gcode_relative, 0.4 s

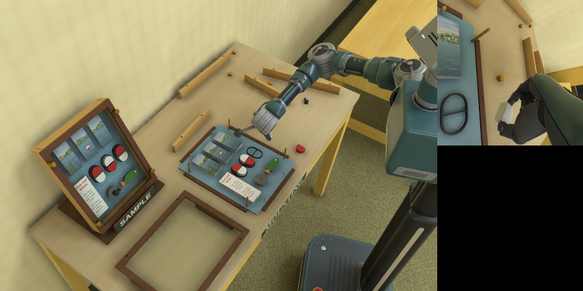R 472 -199 77, -32 -15 -94, 45 -89 -1, 20, tips 15 22 124, 15 67 125, 7 46 63, -10 42 56, -22 42 51. Base. Camera 374 899 1326, 16 -61 -77, -97 -26 0

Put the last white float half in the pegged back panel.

G91 G1 X8.9 Y23.8 Z-2.1 A-0.1 B0.4 C-24.8 S4.3
